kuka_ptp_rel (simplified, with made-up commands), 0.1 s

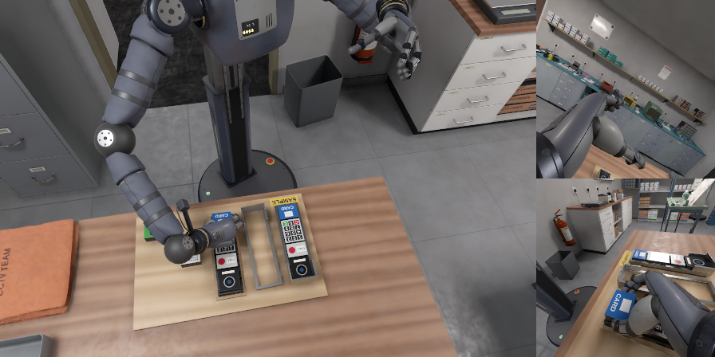R joints 34 50 -53 62 -66 82 118, 408 -308 52, -56 23 -79, 39 92 -1, 52, tips 16 12 124, 24 79 125, 6 79 126, -10 43 56, -22 42 51. L joints 45 36 -23 133 -134 57 -86, 497 50 554, 22 -95 -23, -96 -16 -24, 96, tips 15 12 123, 21 -106 124, 4 -106 125, -13 -107 122, -28 -104 102. Torso joints 859. Camera 871 -458 1011, -45 30 -84, 54 84 1

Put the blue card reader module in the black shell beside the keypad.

R: PTP_REL {A1 -0.03, A2 -0.18, A3 -0.05, A4 -0.31, A5 -0.05, A6 -0.05, A7 -0.23}
R: GRIP(36.9)
R: SET_thumb({thumb_x -0.4, thumb_y 1.9, thumb_z -0.2})
L: PTP_REL {A1 0.00, A2 0.01, A3 0.02, A4 0.08, A5 -0.01, A6 0.04, A7 0.04}
